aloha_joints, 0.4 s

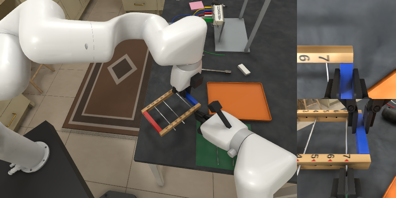R joints 137 -69 -109 107 4 26 -92, 629 -42 867, 7 90 -44, 100 -7 2, 2. L joints 29 42 -7 70 5 68 107, 660 66 889, 0 1 -100, 100 -7 0, 13. Camera 357 -184 1442, 27 48 -84, 76 -64 -12
[0.499, 0.728, -0.127, 1.228, 0.083, 1.193, 1.873, 0.15, 2.386, -1.209, -1.909, 1.872, 0.078, 0.448, -1.604, 0.02]

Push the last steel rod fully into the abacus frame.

[0.498, 0.729, -0.124, 1.223, 0.086, 1.197, 1.873, 0.00, 2.377, -1.209, -1.905, 1.877, 0.077, 0.452, -1.607, 0.00]
